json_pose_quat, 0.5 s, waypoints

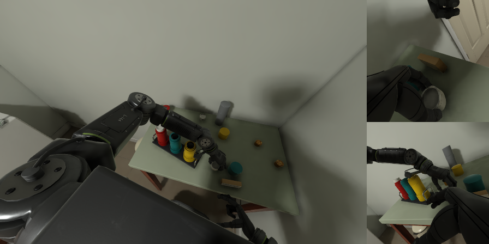R 198 -88 102, -17 92 -34, 98 18 0, 77, tips 13 -6 105, 20 84 105, 5 84 105, -8 34 55, -18 32 50. L 387 -40 36, 0 0 -100, 15 99 0, 38, tips 13 -14 104, 20 -64 105, 5 -64 105, -8 -35 47, -18 -35 43. Base. Head 23 52. Camera 122 29 676, 57 24 -78, 39 -92 0
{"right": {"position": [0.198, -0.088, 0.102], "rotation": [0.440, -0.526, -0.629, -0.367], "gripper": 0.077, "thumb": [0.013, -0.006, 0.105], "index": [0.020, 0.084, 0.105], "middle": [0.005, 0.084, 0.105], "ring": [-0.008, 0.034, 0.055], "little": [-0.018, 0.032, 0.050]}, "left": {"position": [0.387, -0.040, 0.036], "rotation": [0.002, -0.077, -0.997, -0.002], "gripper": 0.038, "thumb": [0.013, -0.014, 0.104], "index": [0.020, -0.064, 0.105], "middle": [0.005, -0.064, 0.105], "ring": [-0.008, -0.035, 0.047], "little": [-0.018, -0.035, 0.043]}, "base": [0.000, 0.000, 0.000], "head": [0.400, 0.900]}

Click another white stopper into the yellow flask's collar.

{"right": {"thumb": [0.013, -0.006, 0.104], "ring": [-0.008, 0.034, 0.054]}, "left": {"position": [0.388, -0.001, 0.155], "rotation": [0.001, -0.101, -0.995, -0.002], "gripper": 0.023, "thumb": [0.014, -0.032, 0.100], "index": [0.019, -0.055, 0.103], "middle": [0.005, -0.054, 0.103], "ring": [-0.009, -0.036, 0.046], "little": [-0.018, -0.036, 0.042]}}
